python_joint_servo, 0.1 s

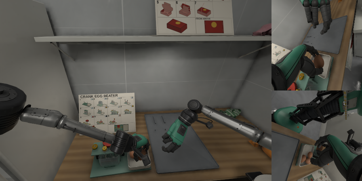R joints 58 50 -66 88 109 -83 -139, 446 -154 1061, 34 42 -84, -91 38 -17, 49, tips 15 14 125, 24 78 125, 6 79 126, -10 40 66, -21 39 59. L joints 96 24 -127 108 35 -35 80, 422 -27 1008, 3 -3 -100, -77 64 -4, 49, tips 15 -14 125, 24 -79 126, 7 -77 125, -10 -43 56, -22 -42 51. Torso joints 450. Base. Head 0 28. Camera 92 0 1538, 88 0 -47, 0 -100 0
right.servo_j([1.006, 0.867, -1.148, 1.542, 1.895, -1.447, -2.419])
right.gripper.move(0.049)
right.move_thumb(0.015, 0.014, 0.125)
right.move_index(0.024, 0.078, 0.125)
right.move_middle(0.006, 0.079, 0.126)
right.move_ring(-0.010, 0.040, 0.066)
right.move_little(-0.021, 0.039, 0.059)
left.servo_j([1.682, 0.420, -2.223, 1.883, 0.616, -0.614, 1.401])
left.gripper.move(0.049)
left.move_thumb(0.015, -0.014, 0.125)
left.move_index(0.024, -0.079, 0.126)
left.move_middle(0.007, -0.077, 0.125)
left.move_ring(-0.010, -0.043, 0.056)
left.move_little(-0.022, -0.042, 0.051)
torso.move(0.450)
base.move(0.000, 0.000, 0.000)
head.move(-0.001, 0.488)

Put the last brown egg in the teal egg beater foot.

right.servo_j([1.005, 0.866, -1.149, 1.542, 1.894, -1.446, -2.420])
right.move_middle(0.006, 0.079, 0.125)
right.move_ring(-0.010, 0.040, 0.065)
left.servo_j([1.685, 0.411, -2.241, 1.848, 0.610, -0.543, 1.367])
left.gripper.move(0.035)
left.move_thumb(0.016, -0.026, 0.123)
left.move_index(0.023, -0.074, 0.125)
left.move_middle(0.007, -0.071, 0.124)
left.move_ring(-0.011, -0.042, 0.056)
torso.move(0.451)
